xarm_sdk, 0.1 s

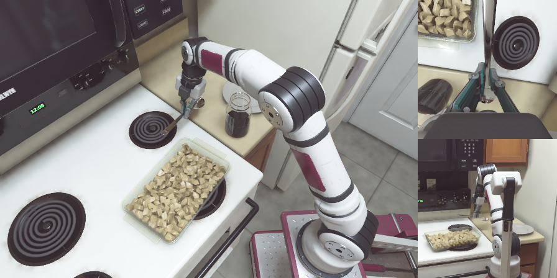R 693 -444 1042, 18 0 -98, 84 -52 16, 9. Camera 649 207 1780, -3 -58 -81, -100 5 0
arm.set_servo_cartesian([693.0, -444.3, 1041.6, 170.9, -5.5, 59.2])
arm.set_gripper_position(63)

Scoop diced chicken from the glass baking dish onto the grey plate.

arm.set_servo_cartesian([704.8, -392.7, 1059.2, 171.2, -10.8, 58.8])
arm.set_gripper_position(3)
